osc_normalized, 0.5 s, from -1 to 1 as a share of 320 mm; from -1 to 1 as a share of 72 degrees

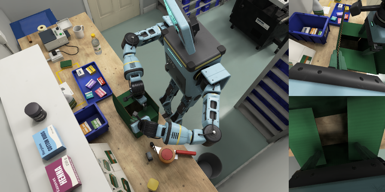R 418 102 195, 1 -1 -100, 23 -97 1, 110. L 513 223 268, 22 -68 -70, -98 -16 -15, 3. Base. Camera 638 676 1398, -20 -44 -87, -89 45 -2

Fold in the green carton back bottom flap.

[0.000, 0.000, 0.000, 0.000, 0.000, 0.000, -1.00, -0.074, -0.013, -0.031, 0.045, -0.290, 0.004, 1.00, 0.000, 0.000, 0.000]
